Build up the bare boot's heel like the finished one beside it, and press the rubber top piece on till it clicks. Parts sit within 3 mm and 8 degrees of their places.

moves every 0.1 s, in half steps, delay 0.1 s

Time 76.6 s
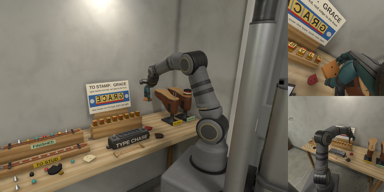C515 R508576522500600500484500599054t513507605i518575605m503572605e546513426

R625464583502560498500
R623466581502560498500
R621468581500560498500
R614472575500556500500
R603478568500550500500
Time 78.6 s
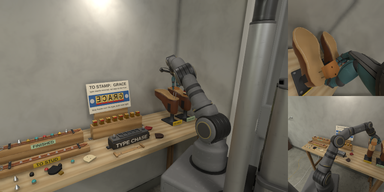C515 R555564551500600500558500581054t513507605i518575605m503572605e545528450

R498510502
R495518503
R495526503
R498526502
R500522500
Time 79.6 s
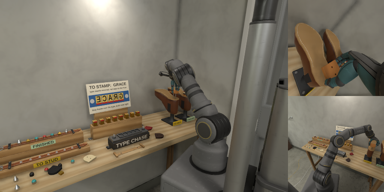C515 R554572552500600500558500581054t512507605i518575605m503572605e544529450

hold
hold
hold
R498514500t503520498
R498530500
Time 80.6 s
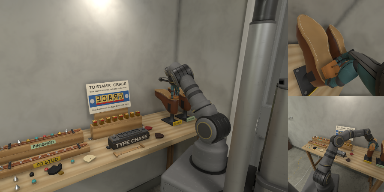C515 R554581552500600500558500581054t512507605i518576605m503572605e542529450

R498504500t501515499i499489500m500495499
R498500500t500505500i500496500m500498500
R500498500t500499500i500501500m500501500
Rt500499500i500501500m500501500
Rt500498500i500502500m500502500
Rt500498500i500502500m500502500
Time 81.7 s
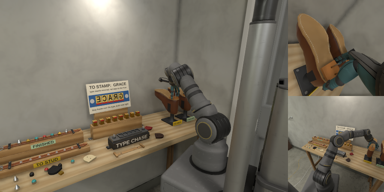C515 R554581552500600500558500581075t512496605i518585605m503582605e542529450

R498478500
R495458493500492500500
R493440484500484500500
R484434470500468500500
R479442458500454500500i500498500m500497501
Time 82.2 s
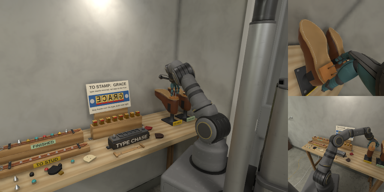C515 R553573550500600501552499585075t513495605i518583605m503583605e545524446

R471468446498438500500t500501500i500499500m500499500
R467496437498430500500t500507501i500495501m500497500
R464526432500426500500t500503500i500498500
R462546432500424500500t500503500i500497500
R462562432500424500500t500497499i500501499
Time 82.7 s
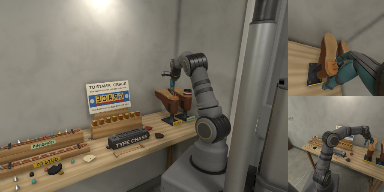C515 R547569538500600500509500600068t513499605i518579606m503580605e553514434

R464568434500424500500t499500500i500499500m500499500
R464572432498424500500t500509501i500494501m500496501
R464572432498422500500t500501499i500501500m501500500
R464572432498422500500t500499499i500502500m500501500
R464572434500422502500
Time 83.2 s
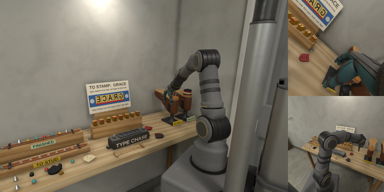C515 R537586520501600500444500583062t513503605i518577606m503578605e561511428

R464572434500422502500m500501500
R464572434500422500500
R464572434500424500500
R467574439500430500500
R472574451500442500500
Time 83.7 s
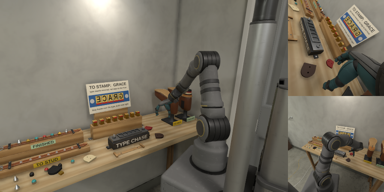C515 R528603505500600501406500535068t513499604i518579606m503580605e562514435

R480570463500456500500
R487558477498472500500
R494542488498486500500
R497524495
R498510500
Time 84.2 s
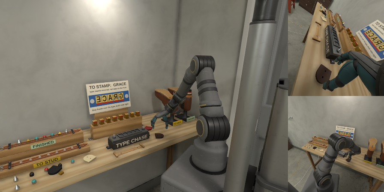C515 R524617498500600500400500508068t513499604i518579606m503580605e561517442

hold
hold
hold
R502522500e492508510
R502542500
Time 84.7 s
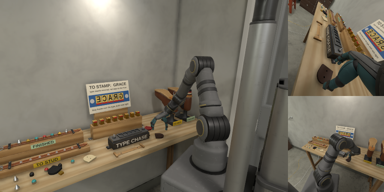C515 R524618498500600500400500508068t513499604i518579606m503580605e561518443

R500552500
R500546502t500504500i500499500m500497500
R500534502t500505500i500496500m500495500
R500522502
R500510500i500496500
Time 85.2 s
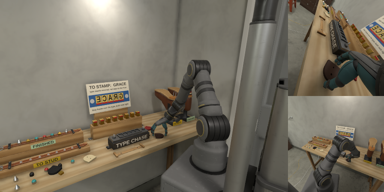C515 R524628498500600500400500508062t513502604i518577606m504576605e560522448

Rt500505500i500499500
Rt500501500i500499500
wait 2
R500502500t500506500i500496500m500494500
Rt500512500i500490500m500489500
Rt500512500i500489500m500488500
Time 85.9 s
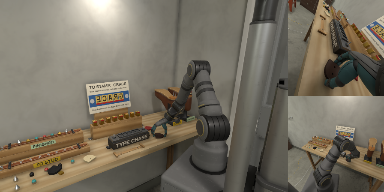C515 R524629498500600500400500508053t513507604i518573606m503573605e560523449

Rt500499500i500489500m500501500
Rt500508500i500499500m500498500
Rt501517498i500495499m500496499
R500504500t502525496i499491499m500494499
R500502502t502522496
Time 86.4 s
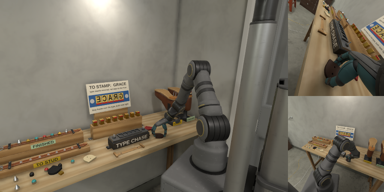C515 R524629498500600500400500508048t513510605i518570606m503572605e560523449

R500492502t501522496i499487498m500491499
R500476502
R503448507500504500500
R509424516500508500500
R519406535500518500500
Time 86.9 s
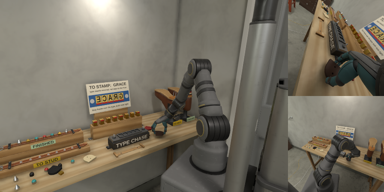C515 R525621499500600500401500510047t513511605i517570605m503572605e560519445

R527398553500528500500
R538394570500540500500
R545394582500546500500
R548394589500548500500
R547394591500550500500
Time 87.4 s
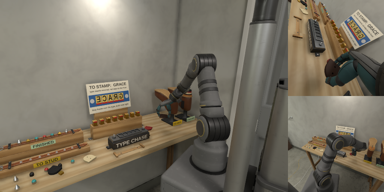C515 R533599513500600500407500536047t513511605i517570605m503572605e561515438

R547396591500550500500
R547396591500550500500
R549400591500550500500
R551406593502552500500
R549424593502552500500
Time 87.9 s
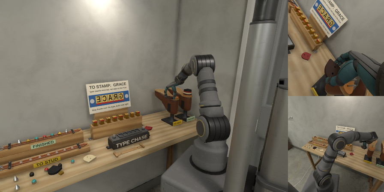C515 R546573537500600500432500573047t513511605i517570605m503572605e561518442

R546442586502548500500
R536466570500538498500
R526484549500528498500
R512494527502516500500
hold
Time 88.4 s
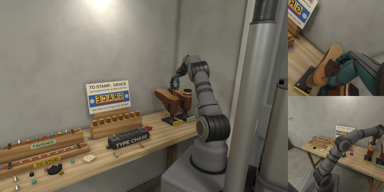C515 R554565551500600499454501589047t513511605i517570605m503572605e561524451

hold
hold
R498510498500496500500t499521496i500487499
R499520496500492500500
R499526496
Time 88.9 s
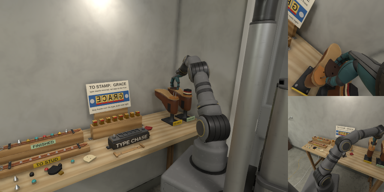C515 R554566551500600500455500589047t512511604i517570605m503572605e561525452

R498526498
R498522500
R500518500
R500512500
R500510500t502521496m501490498
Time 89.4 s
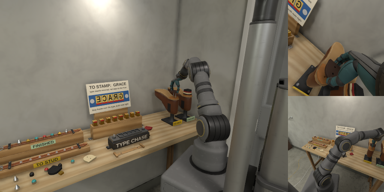C515 R554571551500600500453499588047t511511604i518570605m503572605e561525451

R498508500
R498508500
R500506500
hold
hold
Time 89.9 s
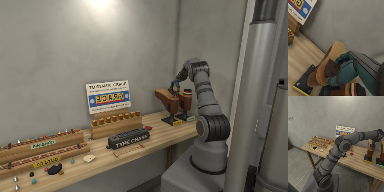C515 R554573551500600500453499588047t512511604i518570605m504572605e561525451

hold
R498510500
R498520500
R498528500
R500528500
R500522500t503521496
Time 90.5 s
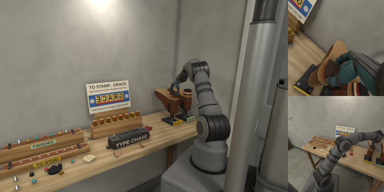C515 R554576551500600500453499588047t512511604i518569605m504572605e561525451

R500512500
R498506500
Rt501516498i500490499m500493499
Rt500505500i500497500m500498500
R498498500t499500500i500501500m500501500
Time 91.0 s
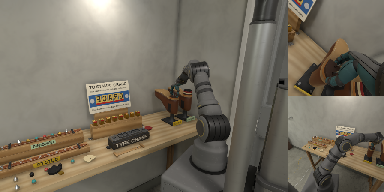C515 R554579551500600500453499588047t513511605i518570605m504571605e561525452

Rt499499500i500501500m500501500
Rt500499500i500502500m500502500
Rt500498500i500502500m500502500
Rt500493500i500506500m500506500
Rt500492500i500506500m500506500
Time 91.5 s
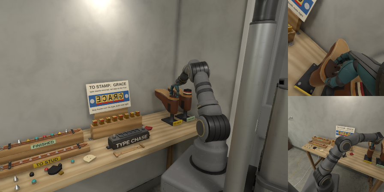C515 R554579551500600500453499588052t513508605i518572606m504574605e561525452

Rt500494500i500504500m500503500
R500496500t500496500i500502500m500501500
R500486500i500501500
R498472498500498500500i500501500
R488458489500494500500
